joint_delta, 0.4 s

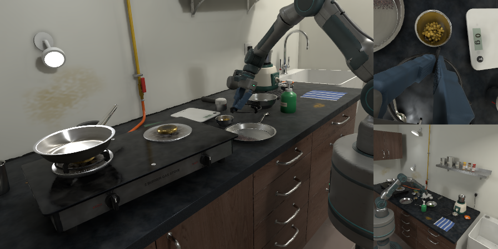R joints 16 38 92 35 54 70, 643 -55 61, 15 44 -89, 95 -31 0, 3. Torso joints 134. Base. Camera -131 975 435, 70 -64 -32, -69 -72 -9

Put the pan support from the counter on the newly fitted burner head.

R474375613459532467497 B500500500
